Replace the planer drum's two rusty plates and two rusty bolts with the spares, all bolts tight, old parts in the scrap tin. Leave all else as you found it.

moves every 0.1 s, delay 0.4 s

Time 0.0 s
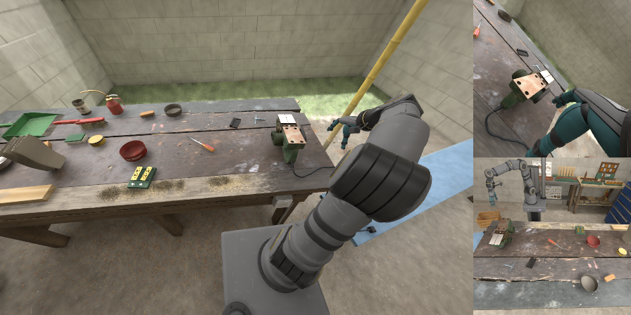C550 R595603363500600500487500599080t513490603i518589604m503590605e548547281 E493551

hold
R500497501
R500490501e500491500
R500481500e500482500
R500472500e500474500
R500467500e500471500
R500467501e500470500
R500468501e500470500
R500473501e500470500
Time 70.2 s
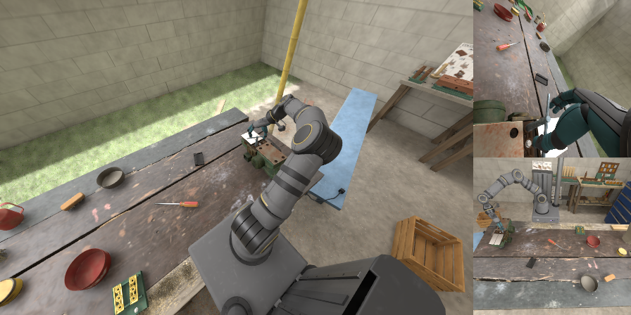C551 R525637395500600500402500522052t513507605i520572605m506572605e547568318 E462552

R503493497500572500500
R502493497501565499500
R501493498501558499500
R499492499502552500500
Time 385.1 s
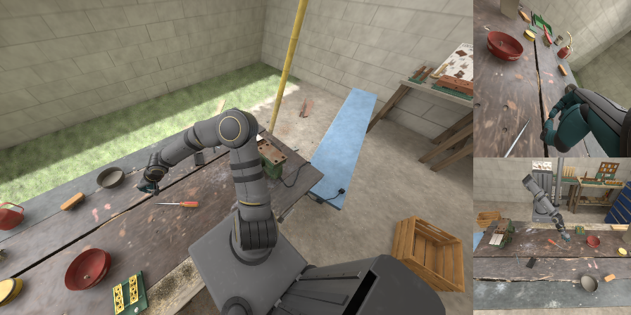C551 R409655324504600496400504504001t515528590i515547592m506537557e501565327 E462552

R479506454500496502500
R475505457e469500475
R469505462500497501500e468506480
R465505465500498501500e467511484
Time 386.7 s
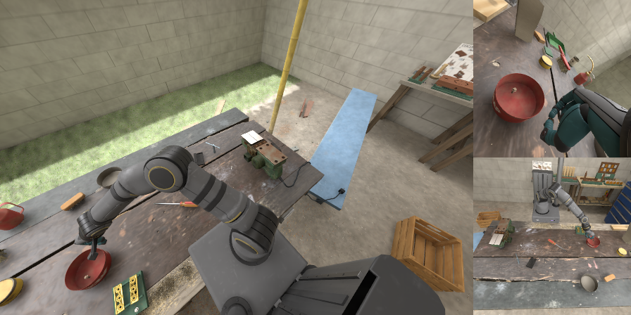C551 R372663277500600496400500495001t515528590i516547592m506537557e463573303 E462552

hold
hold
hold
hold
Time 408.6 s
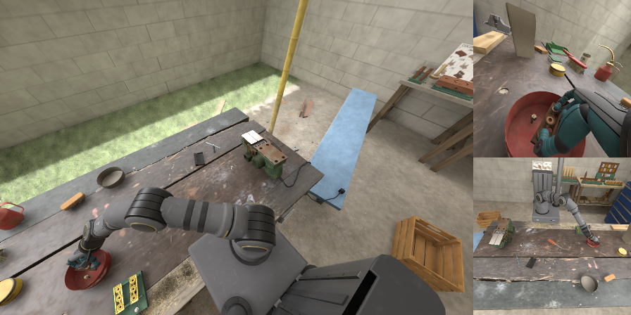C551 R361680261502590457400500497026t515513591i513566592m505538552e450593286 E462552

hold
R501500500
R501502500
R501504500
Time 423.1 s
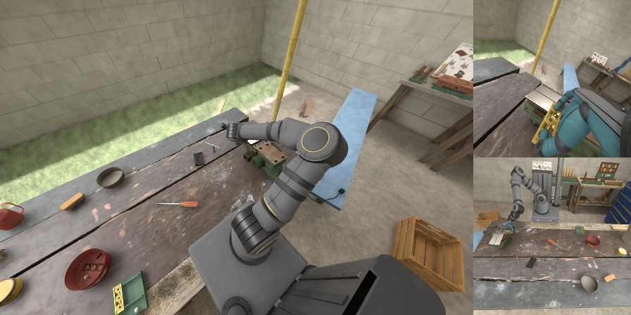C551 R510643393479594525578500562026t514513591i513567591m505538552e549565311 E462552

R510512501
hold
hold
hold
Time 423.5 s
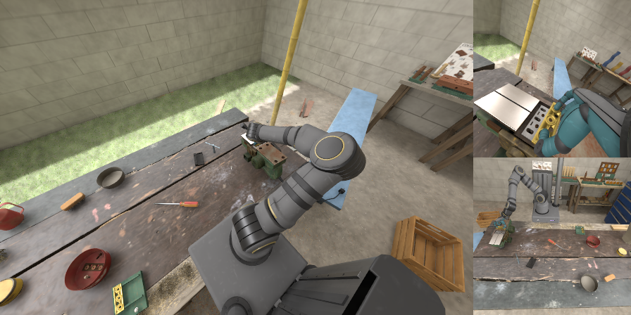C551 R531647394483595526584500555026t514513591i513567591m505538552e555567306 E462552

hold
hold
hold
hold
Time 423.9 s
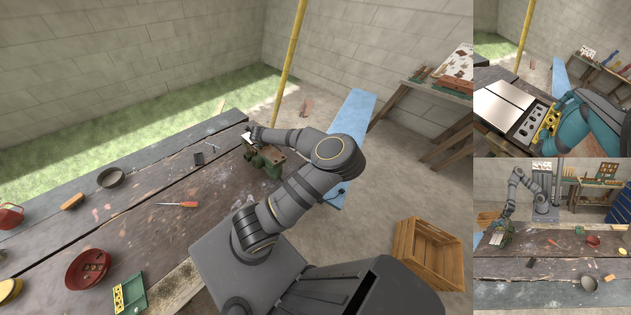C551 R534650394483595526584500554026t514513591i513567591m505538552e556568307 E462552

R498500500
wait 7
R496501507
R491502513500499500500
R488504518
R487506518500498500500
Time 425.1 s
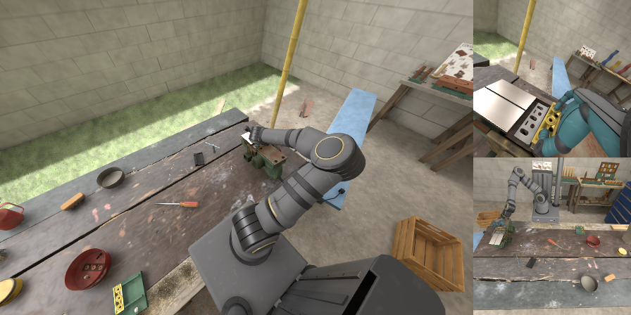C551 R533650394483595526584500554026t514513591i513567591m505538552e556568307 E462552

R491509514
R494512508
R498511503
R500508499
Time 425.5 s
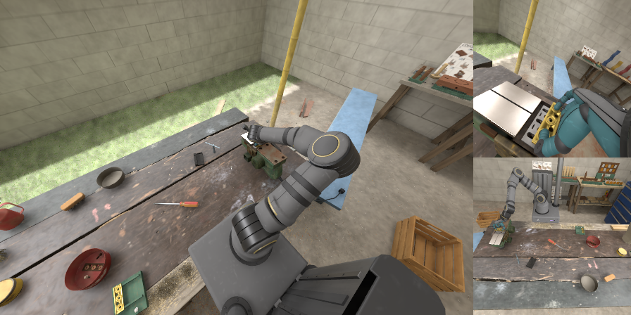C551 R531651397483595526584500554026t514513591i513567591m505538552e555569310 E462552

hold
R501503498
R500502499
R499502500
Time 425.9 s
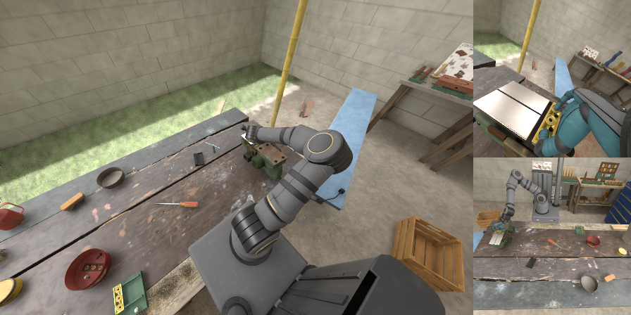C551 R529654400483595525583500555026t514513591i513567591m505538552e554572314 E462552

R499502501
R499502502
R498502502
R498502502
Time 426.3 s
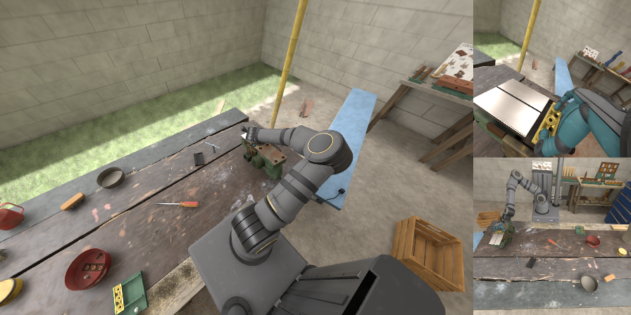C551 R530655399483595526583500555026t514513591i513567591m505538552e555572314 E462552

R499502502
hold
R501500501
R501500500
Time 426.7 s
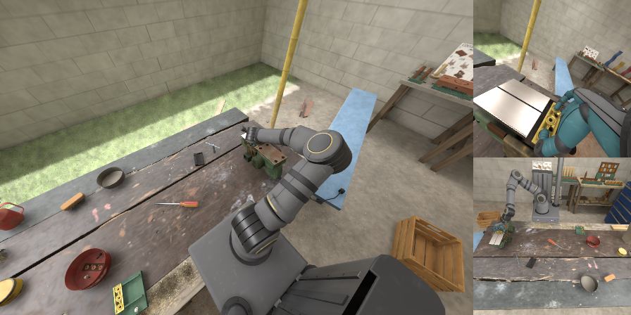C551 R529655400483595525583500555026t514513591i513567591m505538552e555572314 E462552

hold
R501501499
hold
R500501499
hold
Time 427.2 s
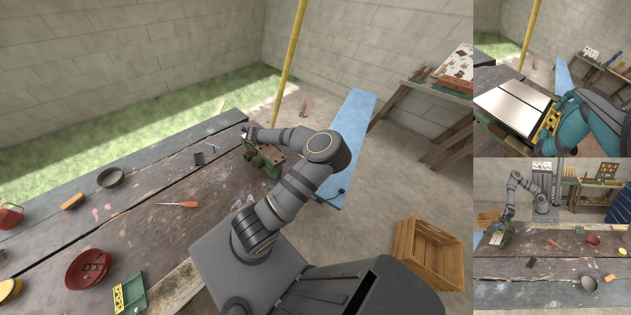C551 R529656400483595525583500555026t514513591i513567591m505538552e554572315 E462552

R499502500
hold
hold
hold
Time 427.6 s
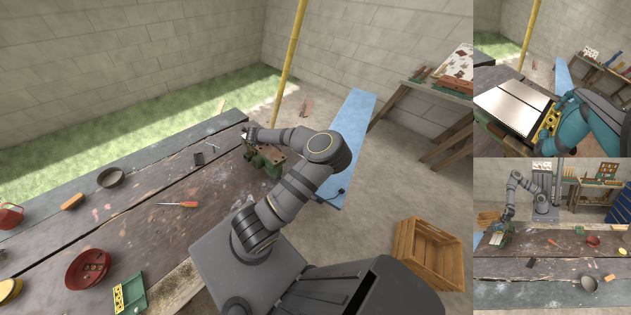C551 R530655400483595526583500555026t515513591i513567591m505538552e555572314 E462552

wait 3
R499498501t499505498i501495500e502503500
R498495502
R498490502
R499485501
R503485496499499500500
R506488489i500493499
R510493484
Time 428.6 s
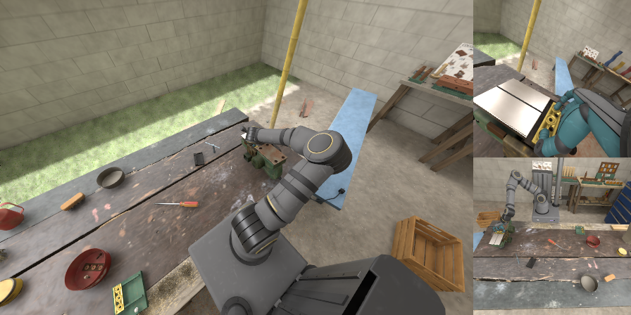C551 R529655400483595525583500555026t514514590i513568592m505538552e555573314 E462552

R511496481
R509498486500499501500
hold
hold
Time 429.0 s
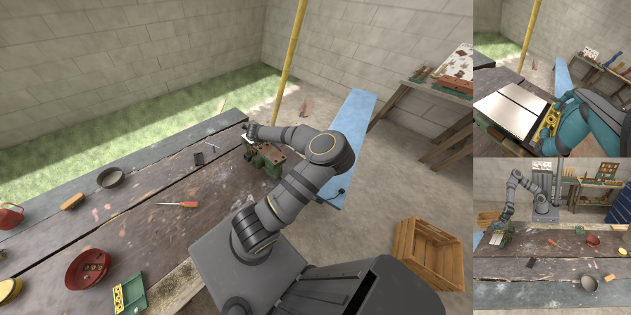C551 R530651399483595525583501556026t514515590i513568592m505538552e555570312 E462552

R500500499
hold
hold
hold
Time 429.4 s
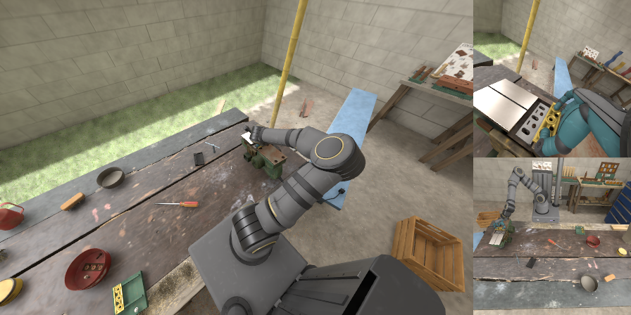C551 R533650394482595525583501556026t514515590i513568592m505538552e556568307 E462552

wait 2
R495500507500501499500
R491501513
R487503518501502498500
R487505518501502498500e495511522
R490509513e497511519
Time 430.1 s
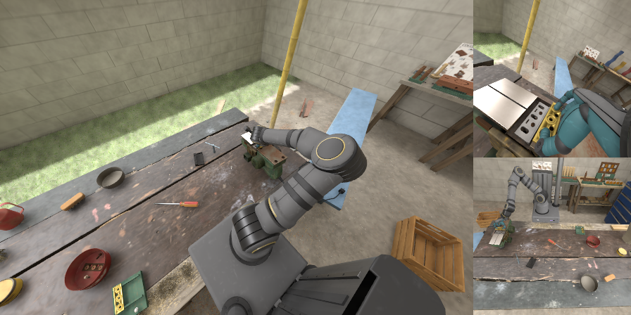C551 R533650394481595525582501557026t514515590i513568592m505538552e556568306 E462552

R494512507e500511513
R498511502
R500508499
R500505498i501492498
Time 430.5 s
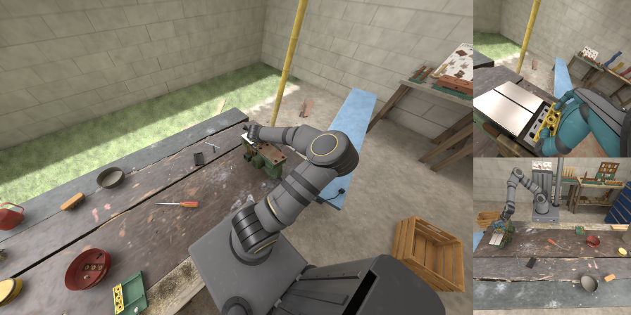C551 R530651398483595525583500555026t514515590i513568592m505538552e554569311 E462552

hold
R500502499
R500502500
R499502501
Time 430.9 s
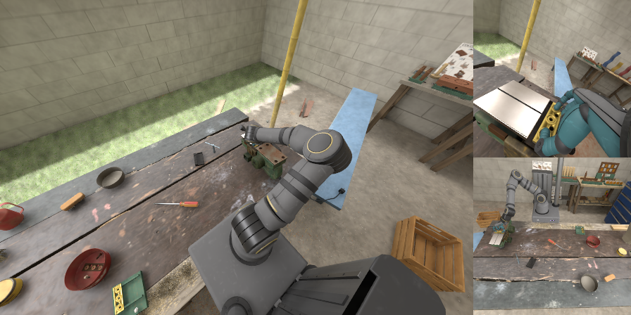C551 R529654399484595526584499555026t514515590i513568592m505538552e554572314 E462552

hold
R499502502
R499502502
R499502502
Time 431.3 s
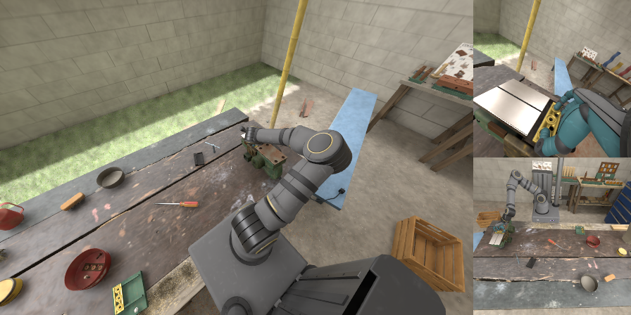C551 R529655399484595526584499555026t514515590i513568592m505538552e554572314 E462552

hold
R500501501
R501501500
R501501499
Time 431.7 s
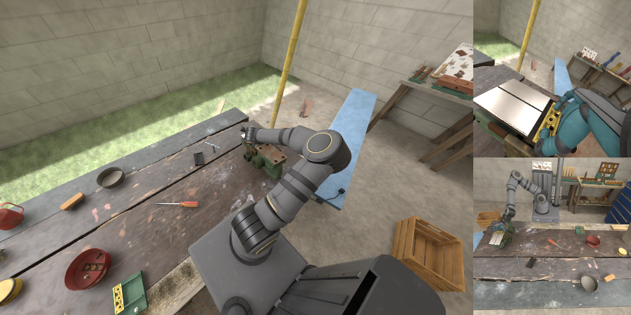C551 R529655399484595526584499555026t514515590i513568592m505538552e554572315 E462552

hold
hold
hold
R499502500
hold
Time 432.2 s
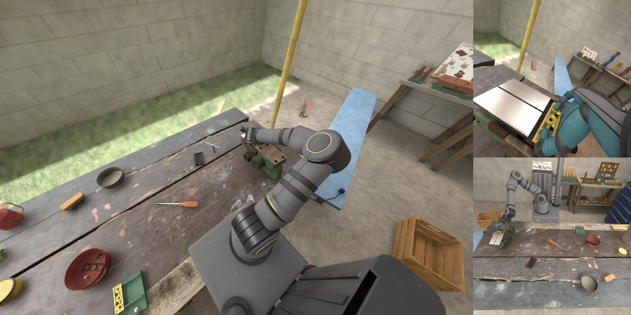C551 R529655400484595526584499555026t514514590i513568592m505538552e554572315 E462552

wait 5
R499499501
R498495502
R498490502t499504499i501493498
R499485501
R503486495
R507488489
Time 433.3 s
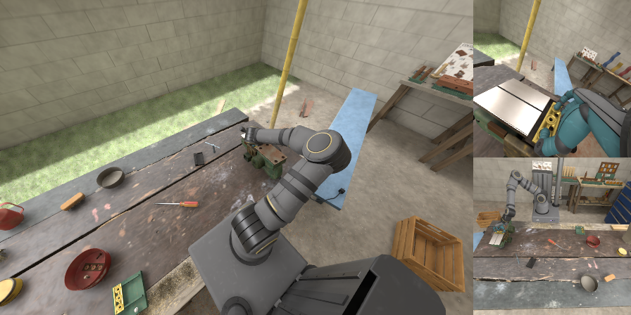C551 R529655399484595526584499555026t514514590i513568592m505538552e554572315 E462552

R510492484
R512496482
R509498486e505495485
hold
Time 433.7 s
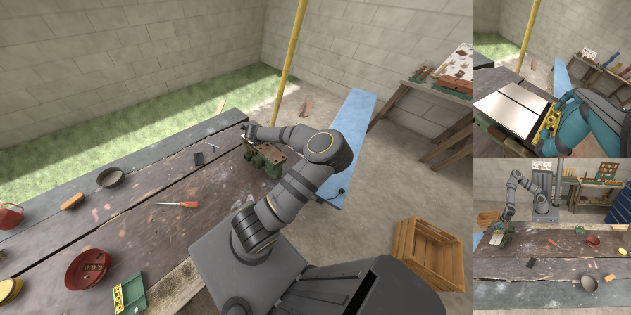C551 R529652399484595526584499555026t514514591i513567592m505538552e554571313 E462552

hold
hold
hold
hold
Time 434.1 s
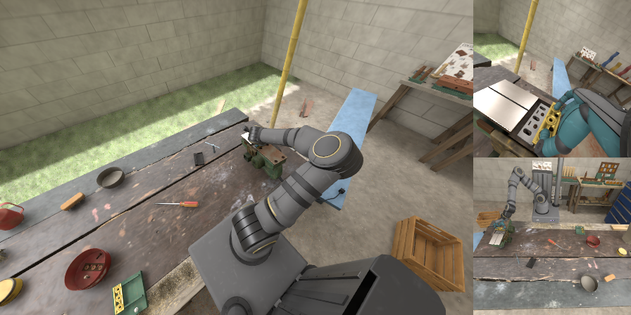C551 R532650394484595526584499555026t514514591i513567592m505538552e555567308 E462552

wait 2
R495500506
R491501513
R488503517
R488506518500501500500
R491509513
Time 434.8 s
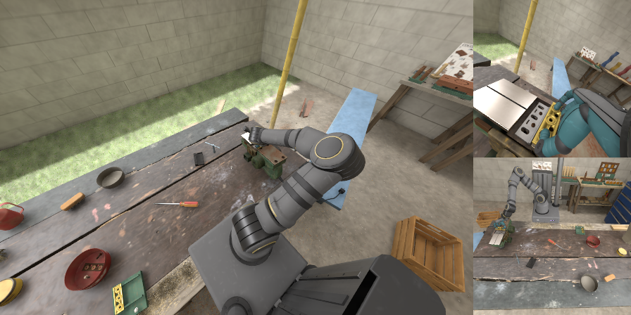C551 R533650394484595526584499555026t514514591i513567592m505538552e555568307 E462552

R495512508
R498511502
R500508499
hold
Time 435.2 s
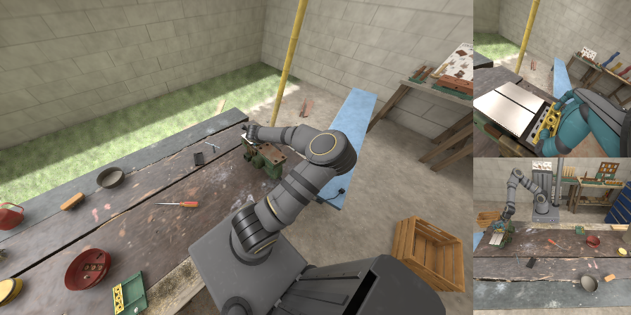C551 R530651398484595526584499554026t514514591i513567592m505538552e554569311 E462552

R501503498
R500502499
R500502500
R499502501
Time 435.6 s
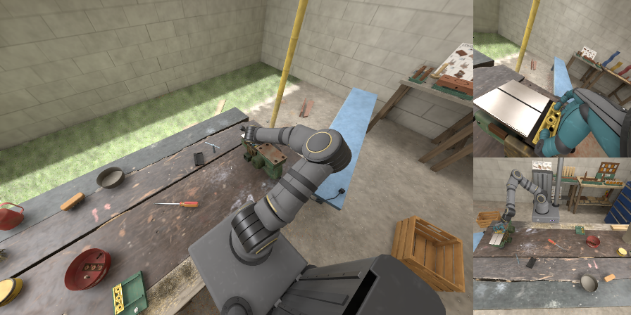C551 R529654399484595526584499554026t514514591i513567592m505538552e554571314 E462552

R499502502
R498502502
hold
R499502502
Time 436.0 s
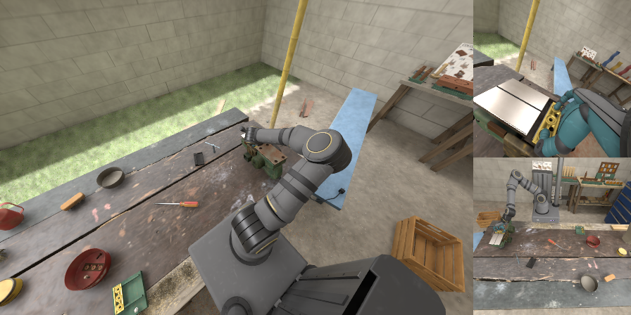C551 R529655399484595526584499554026t514514590i513567592m505538552e554572314 E462552

hold
R500501501
R501501500
R501501499
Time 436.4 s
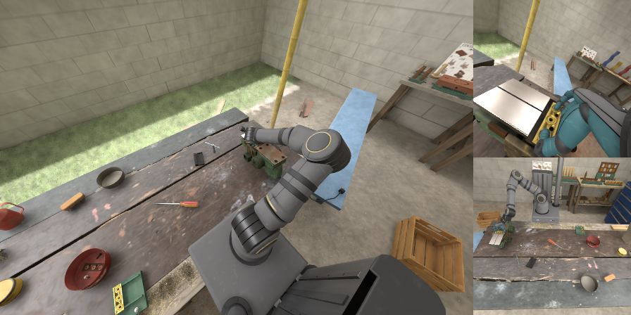C551 R529655399484595526584499554026t514514590i513567591m505538552e554572315 E462552

hold
R500502499
hold
hold
R499503500
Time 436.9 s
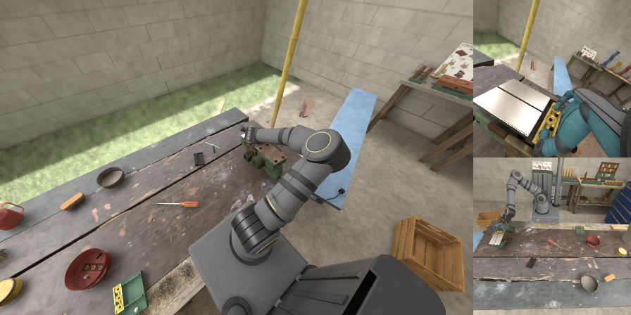C551 R529655399484595526584499554026t514514590i513567591m505538552e554572315 E462552

hold
hold
hold
hold
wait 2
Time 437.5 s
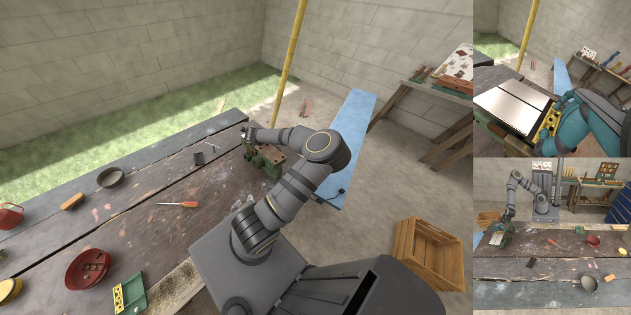C551 R529655399484595526584499554026t514514590i513568591m505538552e554572315 E462552

R499499501
R498496501
R498490502
R499486501e501496494
R503485496
R508489489499500501500
R510492484
R512496482
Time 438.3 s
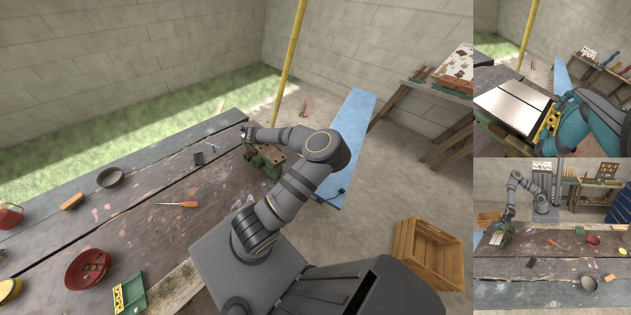C551 R529654399484595526584499554026t514514590i513567591m505538552e554571315 E462552

R509498486
hold
hold
hold
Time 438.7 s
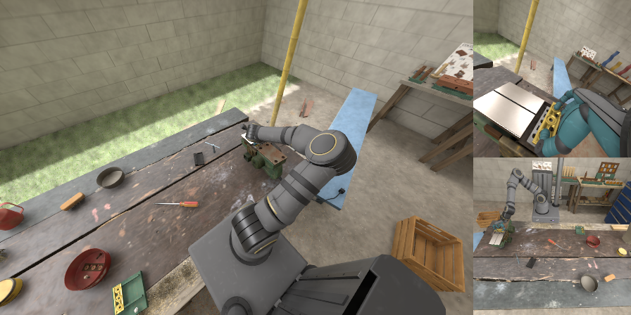C551 R531651397484595526584500554026t514514590i513567591m505538552e554569311 E462552

hold
hold
hold
hold
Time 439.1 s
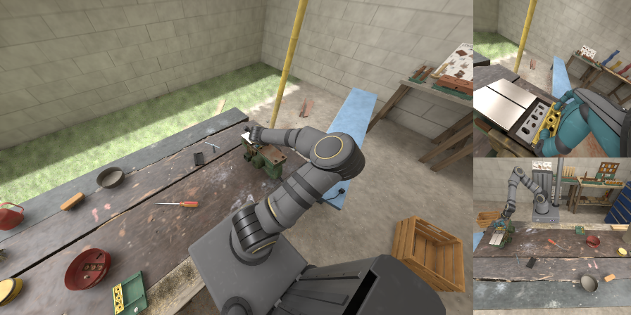C551 R533650394483595525584500554026t514514590i513567591m505538552e555567307 E462552

R495500506
R492501513
R489503518
R489505519
R492509513
R495511507
R498511502
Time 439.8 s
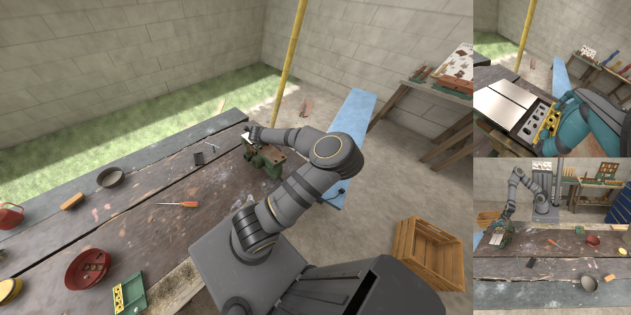C551 R532650395483595525584500554026t514514590i513567591m505538552e555568308 E462552

R499508499t501505499i500494499
R500505499
R501503498
R500502499
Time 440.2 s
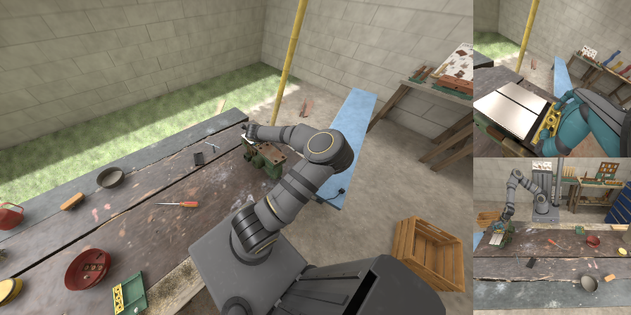C551 R529652399483595525584500554026t514514590i513567591m505538552e554570313 E462552

R500502500
R499501501
R499501502
R498502502
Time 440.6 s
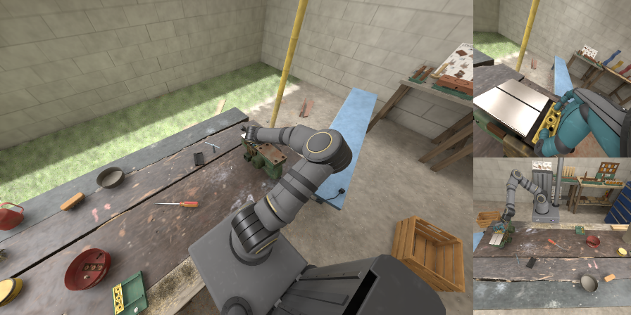C551 R529655399483595525584500554026t515514590i513567591m505538552e554571314 E462552

hold
R499502502
R500501501
Re503503500
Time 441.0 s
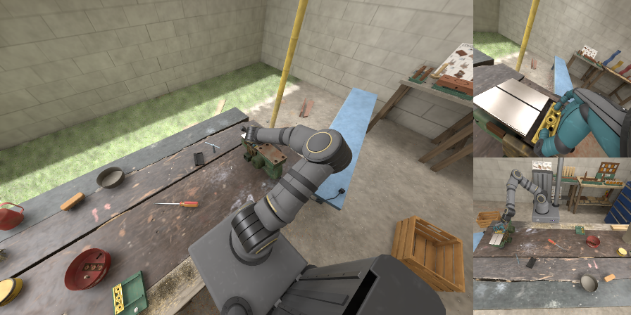C551 R529655399483595525584500554026t515514590i513567591m505538552e554571314 E462552

R501501500
R501501499
hold
R500501499
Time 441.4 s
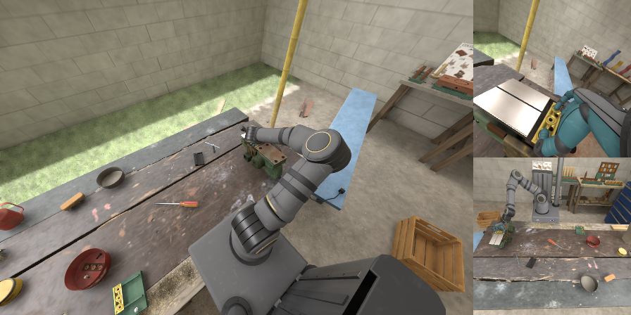C551 R529655399484595525584500554026t515514591i513567591m505538552e554572315 E462552

hold
R499502500
hold
hold
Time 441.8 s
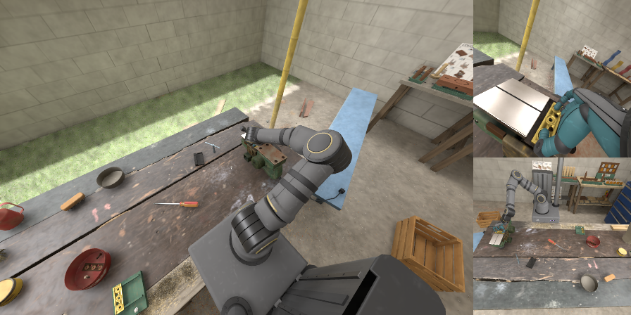C551 R530655399483595525584500554026t515513591i513567591m505538552e554572314 E462552

R499502501
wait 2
R498499501
R498495502
R498490502
R499485501500499500500
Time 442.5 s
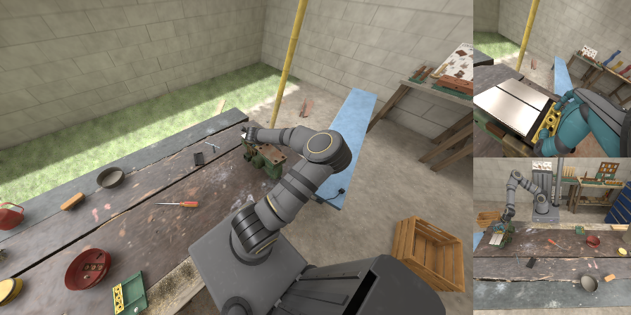C551 R530655399484595526584500554026t515513590i513567591m505538552e554572315 E462552

R503485495
R507488489
R510492483500499501500
R511496481e506492479
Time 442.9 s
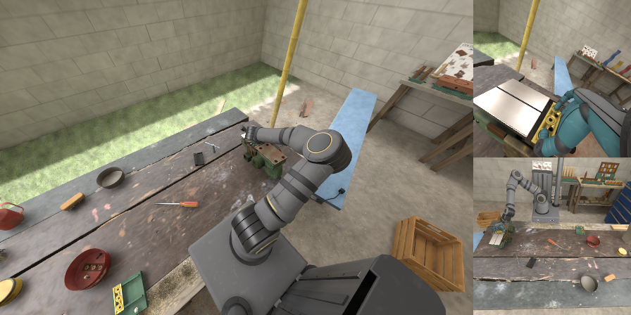C551 R529654399483595525584500554026t515514591i513567591m505538552e554572314 E462552

R508498486
R505499492499499500500t499505499i501494499
R502499497
hold
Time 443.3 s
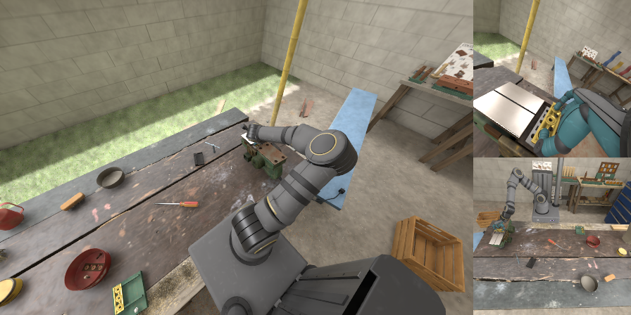C551 R531650397483595525584500555026t515514591i513567591m505538552e554569310 E462552

hold
hold
hold
hold
